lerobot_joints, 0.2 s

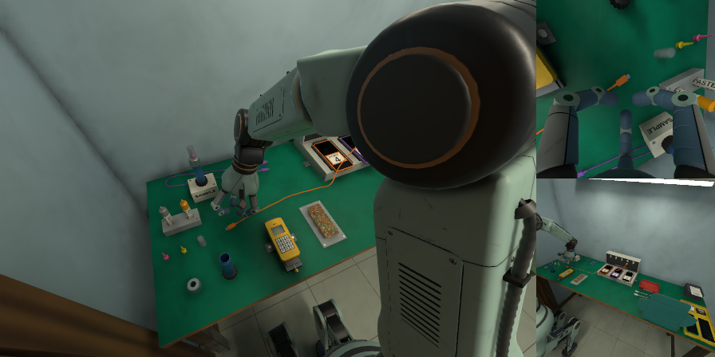R joints -8 10 108 23 53 -50, 410 142 53, -7 33 -94, 74 65 17, 22, tips 0 -19 133, 16 9 133, -16 10 133. Torso joints 112. Base. Camera 65 180 558, 62 -26 -74, -39 -92 0
{"j1.pos": -7.9, "j2.pos": 10.4, "j3.pos": 108.4, "j4.pos": 23.0, "j5.pos": 52.9, "j6.pos": -49.7, "grip.pos": 15, "thumb_x.pos": 0.0, "thumb_y.pos": -19.0, "thumb_z.pos": 132.7, "index_x.pos": 16.2, "index_y.pos": 9.4, "index_z.pos": 132.6, "middle_x.pos": -16.4, "middle_y.pos": 10.0, "middle_z.pos": 132.7, "t1.pos": 111.7, "forward.pos": 0.0, "left.pos": 0.0, "turn_left.pos": 0.0}

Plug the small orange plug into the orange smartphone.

{"j1.pos": -8.1, "j2.pos": 11.1, "j3.pos": 110.8, "j4.pos": 23.8, "j5.pos": 50.2, "j6.pos": -51.4, "grip.pos": 16, "thumb_x.pos": 0.0, "thumb_y.pos": -19.0, "thumb_z.pos": 132.7, "index_x.pos": 16.1, "index_y.pos": 9.4, "index_z.pos": 132.4, "middle_x.pos": -16.0, "middle_y.pos": 9.4, "middle_z.pos": 132.4, "t1.pos": 111.7, "forward.pos": 0.0, "left.pos": 0.0, "turn_left.pos": 0.0}
